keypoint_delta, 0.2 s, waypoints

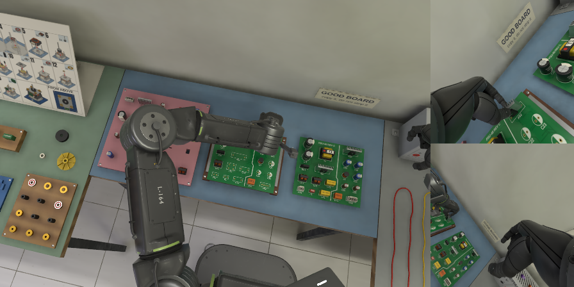R 400 652 206, 0 100 0, -4 0 100, 29, tips 13 10 104, 12 68 105, 6 37 63, -8 34 56, -18 32 50. L 162 944 351, -6 100 -4, -38 -6 -92, 0, tips 13 -31 104, 14 -47 105, 5 -37 53, -8 -36 47, -18 -35 43. Base. Camera 1009, 0 95 32, 100 0 0

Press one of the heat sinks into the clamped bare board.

R500500500500500495500500504t500500500i500500500m500500500r500500499l500500500 L500502498501501503500500504t502476489i505523488m500500501r500500500l500500500 B500500500
